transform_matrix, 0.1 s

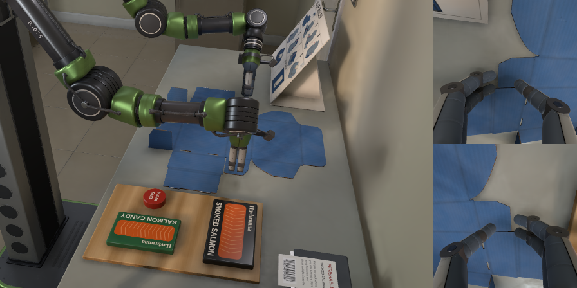R 631 -161 49, 0 17 -99, 0 -99 -17, 28, tips 0 -23 145, 12 22 147, -12 22 147. L 633 210 50, 0 -17 -99, -1 -99 17, 28, tips 0 23 145, 12 -22 147, -12 -22 146. Base. Camera 642 -1070 757, -6 81 -59, 99 13 7
right matrix: 1.000 -0.002 0.001 0.631 -0.002 -0.985 0.171 -0.161 0.000 -0.171 -0.985 0.049; gripper: 0.028; thumb: 0.000 -0.023 0.145; index: 0.012 0.022 0.147; middle: -0.012 0.022 0.147
left matrix: 1.000 -0.006 0.001 0.633 -0.006 -0.985 -0.172 0.210 0.002 0.172 -0.985 0.050; gripper: 0.028; thumb: 0.000 0.023 0.145; index: 0.012 -0.022 0.147; middle: -0.012 -0.022 0.146
base: 0.000 0.000 0.000

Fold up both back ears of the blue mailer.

right matrix: 1.000 -0.002 0.001 0.633 -0.002 -0.985 0.171 -0.161 0.001 -0.171 -0.985 0.049
left matrix: 1.000 -0.006 0.001 0.634 -0.006 -0.985 -0.172 0.210 0.002 0.172 -0.985 0.050; thumb: 0.000 0.024 0.146; index: 0.012 -0.023 0.147
